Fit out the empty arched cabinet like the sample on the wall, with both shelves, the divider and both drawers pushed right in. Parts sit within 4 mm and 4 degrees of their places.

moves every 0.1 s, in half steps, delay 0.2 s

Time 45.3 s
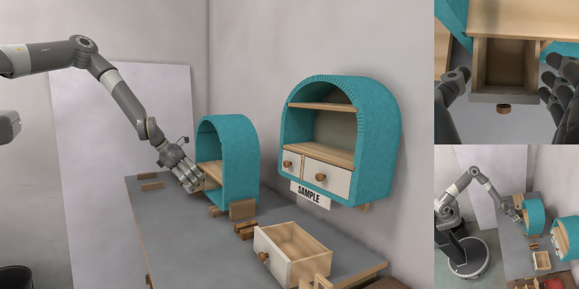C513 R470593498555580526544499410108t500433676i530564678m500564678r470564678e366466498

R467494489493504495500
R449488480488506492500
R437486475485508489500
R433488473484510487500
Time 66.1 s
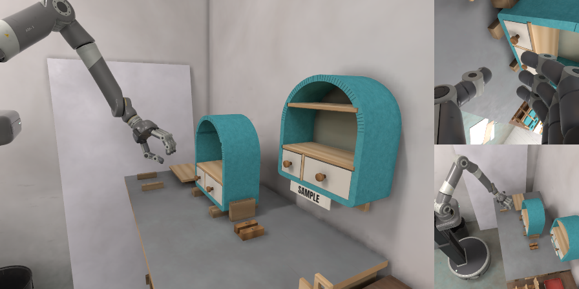C513 R440569507574566487566425500037t500467675i530527677m500527678r470526677e347437491

R470522560490464479500t500500501i500504501m500503501r500504501
R471528559494466484500t500499501
R474532559499470490500m500503501
R475536558505474496500
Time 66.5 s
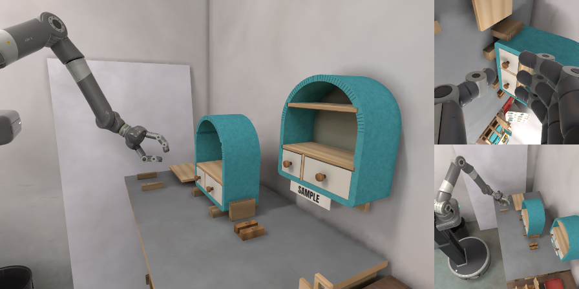C513 R433573521585553504550417523033t500471675i530527678m500527678r470527678e334448500

R480542554510478502500m500501500
R483546551512480508500
R486548551513482510500
R490548550515484511500
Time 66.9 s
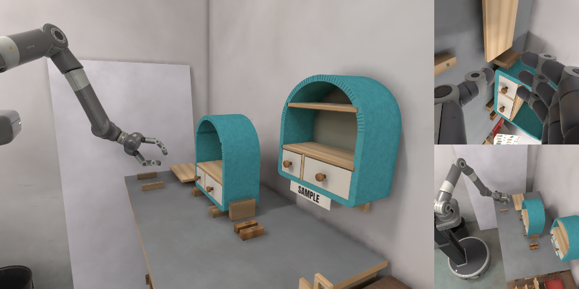C513 R428582534582552522546416527035t500470676i530529678m500528678r470528678e334456503

R499554545512486511500
R511560541509488508500
R526564531505492506500
R538562526
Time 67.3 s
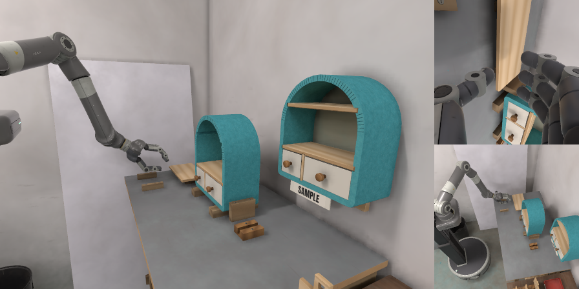C513 R427594545576555535549416525036t500470676i530529678m500528678r470528678e342464505

R544552521
R545538519501500502500
R544520518
R543506516
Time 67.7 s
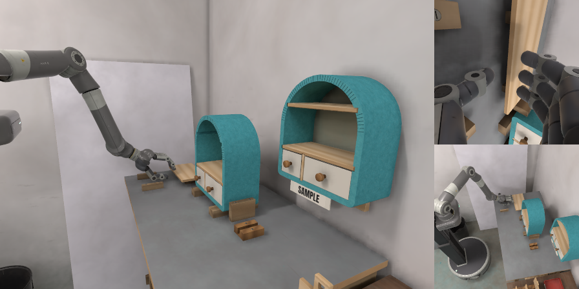C513 R436606550575555536550417525036t500470676i530529678m500528678r470528678e349477506

R541498518
R540498519
R534500516
R525500511
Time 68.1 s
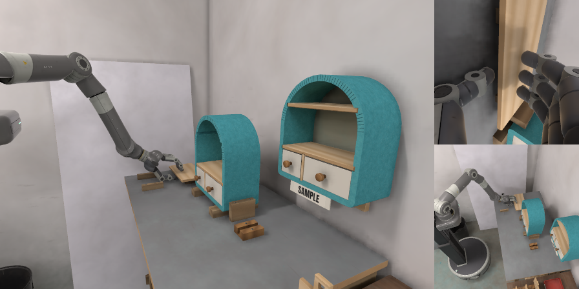C513 R445606555575556536550417525036t500470676i530529678m500528678r470528678e354480506

R512500505
hold
hold
Rt500505500i500495500m500495500r500495500
